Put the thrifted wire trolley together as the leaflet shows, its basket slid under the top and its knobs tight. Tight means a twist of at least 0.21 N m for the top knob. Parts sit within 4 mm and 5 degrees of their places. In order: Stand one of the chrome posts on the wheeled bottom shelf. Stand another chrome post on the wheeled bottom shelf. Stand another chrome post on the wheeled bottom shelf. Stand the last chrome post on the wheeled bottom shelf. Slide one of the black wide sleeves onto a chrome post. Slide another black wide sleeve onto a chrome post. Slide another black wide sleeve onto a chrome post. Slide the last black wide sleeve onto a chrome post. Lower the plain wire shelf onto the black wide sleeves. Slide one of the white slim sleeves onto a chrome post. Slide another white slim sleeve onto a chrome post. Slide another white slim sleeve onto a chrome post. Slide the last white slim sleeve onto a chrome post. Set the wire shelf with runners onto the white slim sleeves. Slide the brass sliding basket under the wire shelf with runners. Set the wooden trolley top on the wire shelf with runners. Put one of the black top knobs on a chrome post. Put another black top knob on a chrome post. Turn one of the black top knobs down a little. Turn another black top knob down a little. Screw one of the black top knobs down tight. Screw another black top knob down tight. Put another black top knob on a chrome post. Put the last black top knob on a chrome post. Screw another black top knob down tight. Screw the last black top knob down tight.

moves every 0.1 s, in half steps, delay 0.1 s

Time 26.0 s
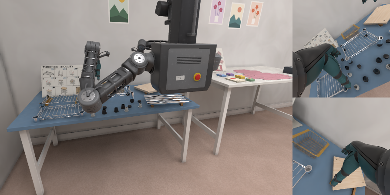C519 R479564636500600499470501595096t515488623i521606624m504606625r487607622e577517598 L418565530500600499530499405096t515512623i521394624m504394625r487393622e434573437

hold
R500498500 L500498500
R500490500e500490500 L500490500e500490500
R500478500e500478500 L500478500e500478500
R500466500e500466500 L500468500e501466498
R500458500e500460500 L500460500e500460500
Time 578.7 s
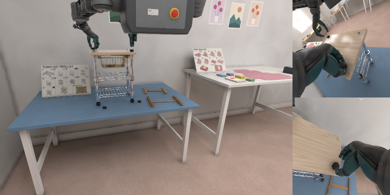C519 R471514581500600500500500600042t514519625i524575625m506575625r490540566e551433587 L391523604501600500409501540022t515472624i524435625m506436625r490458556e397465535

hold
hold
hold
L499496501
hold
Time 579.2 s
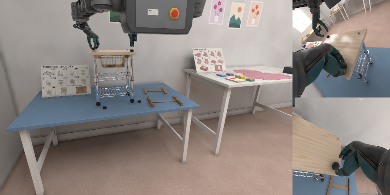C519 R471514581500600500500500600042t514519625i524575625m506575625r490540566e551433587 L391523604500600500408500540022t514472624i524435625m506435625r490457556e397465536

hold
hold
L497498500500498500500t500492498i499505499m500504499
L497498500500494500500t500501500i500501500m500501500
L497496500500480500500t500502500i500498500m500498500e472492475
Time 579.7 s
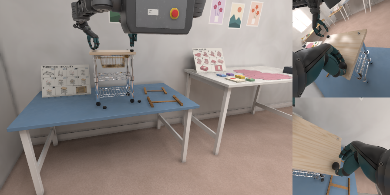C519 R471514581500600500500500600042t514519625i524575625m506575625r490540566e552433587 L391522604500600500408500540023t514472624i524434625m505435626r490457556e398465536

L500496500500460500500t500504500i500496500m500496500
L497496500500428500500t500506500i500493500m500492500r500501502
L497500500500398500500t501505500i500494500m500494499r500501505e404502388
L497500497499382499500t501503500i500497500m501497499r500501505
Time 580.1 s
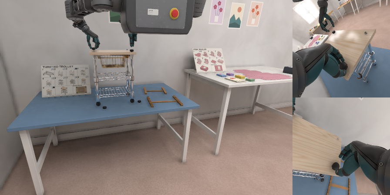C519 R471514581500600500500500600042t514519625i524575625m506575625r490540566e552433587 L391522605499600500401499515032t514477624i524430626m505430626r490457556e388464528

L499498499500380497500r500501506e424486374
L500498500500390497500r500501505
L501498499501400499500r500501504e461468417
L501500499501410499500
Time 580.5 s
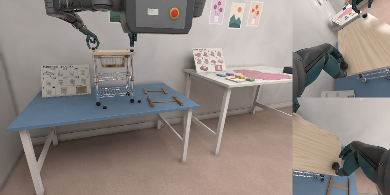C519 R471514581500600500500500600042t514519625i524575625m506575625r490540566e552433587 L390522604499600499420499440038t515480624i524427626m506427625r490459564e373462505

L500500500501420499500
L501502501501426499500
L501500501501428499500
L501500499499428499500e500468494
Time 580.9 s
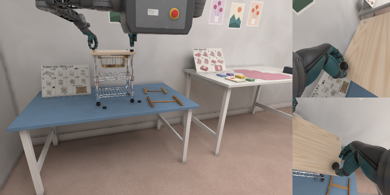C519 R471514581500600500500500600042t514519625i524575625m506575625r490540566e552433587 L390522604499600499465499406038t515480624i524427626m506427625r490460565e370457495

L500500500499428499500
L501498501500426500500
L500500500500420500500
L500500500500412500500e514490539
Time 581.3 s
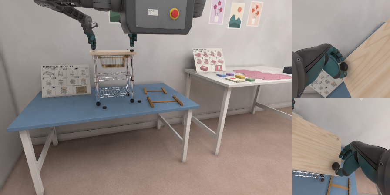C519 R471514581500600500500500600042t514519625i524575625m506575625r490540566e552433587 L391522604500600499514499401038t515480624i524427626m506427625r490460566e370452495

L500502503500402500500
L500500503500392500500
L501502501499384499500e542496588
L503502500499380499500
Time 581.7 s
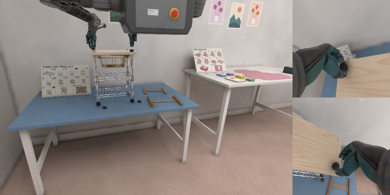C519 R471514581500600500500500600042t514519625i524575625m506575625r490540566e551433587 L390522604500600500571500430038t515480624i524427626m506427625r490460566e373451505

L503502500497378500500
L501504499496376499500e567514594
L501502499496378499500
L501500499497378497500
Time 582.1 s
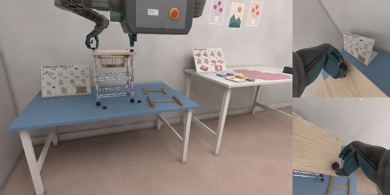C519 R471514581500600500500500600042t514519625i524575625m506575625r490540566e551433587 L390522605500600501600500505038t515480624i524427626m506427625r490460566e384452523

Re500500500 L504504498497378497500e572526569
Re500502500 L504506498496378499500e579506567
Re501504501 L503502500496388499500e579500559
L501498501499416499500
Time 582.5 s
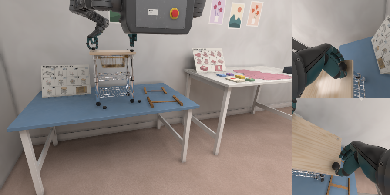C519 R471514581500600500500500600042t514519625i524575625m506575625r490540566e551433587 L391523604500600500562500578038t515480624i524427626m506427625r490460566e398456537

L500498500500448500500
L499500499500476500500
hold
hold
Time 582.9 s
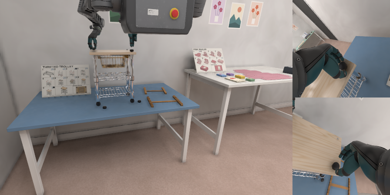C519 R471514581500600500500500600042t514519625i524575625m506575625r490540566e552433587 L391522604500600500524500597038t515480624i524427626m506427625r490460566e406458542

hold
hold
L500500500500502500500t500495500i500506500m500505500
L500500500500504500500
L500500500500506500500t500495500i500506500
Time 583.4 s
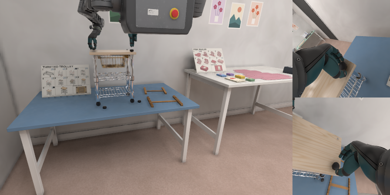C519 R471514581500600500500500600042t514519625i524575625m506575625r490540566e552433587 L391522604500600500524500597033t515477624i524430626m506430625r490460566e406458542

L500500500500508500500t500496500i500506500m500505500
L500500500500516500500t500496500i500506500
L500500500500532500500t500501500i500501499m500505500
L500500500501566501500t500496499i499503499m500501500e465464477
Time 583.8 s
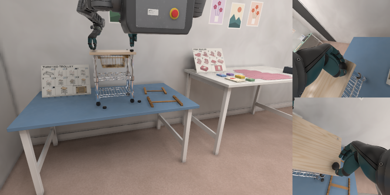C519 R471514581500600500500500600042t514519625i524575625m506575625r490540566e552433587 L391522604500600500533500594025t515475625i524435626m506435625r490460566e405458541

L499500501501598501500t501489497i499506498m500503498r500500498
L500498500501618501500t501482495i499509497m500505497r500500497
L500498500501620501500t501482495i499510497m500506497
L500498500501620501500r500500497e435458429
